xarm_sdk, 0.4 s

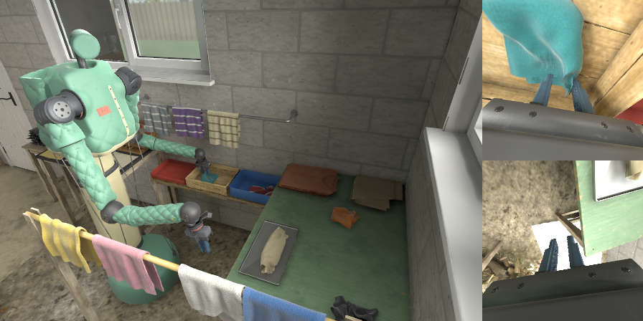R 819 -301 938, 24 -4 -97, 97 0 24, 18. L 277 622 642, 0 24 -97, -100 0 0, 35. Base. Camera 1377 -1058 1974, -36 77 -53, 92 39 -6
right.set_servo_cartesian([819.0, -300.6, 938.0, 166.0, 2.2, 89.7])
right.set_gripper_position(138)
left.set_servo_cartesian([276.5, 622.5, 642.2, 179.9, 13.9, -90.1])
left.set_gripper_position(269)
base.move(0.0, 0.0, 0.0)

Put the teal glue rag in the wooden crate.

right.set_servo_cartesian([819.0, -300.5, 938.0, 166.0, 2.1, 89.7])
left.set_servo_cartesian([270.4, 621.7, 649.1, 178.9, 14.7, -90.3])
